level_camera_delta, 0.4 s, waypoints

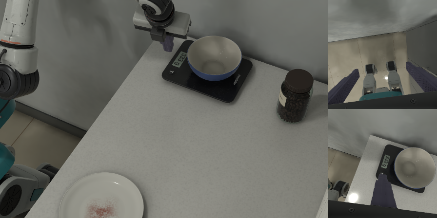R -15 1029 994, 9 94 34, 95 2 -30, 0. L -399 983 1212, 0 100 0, 89 0 -46, 128. Camera 1177, -2 79 61, 100 3 0

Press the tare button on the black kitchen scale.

R503530515517491494500 L500500500
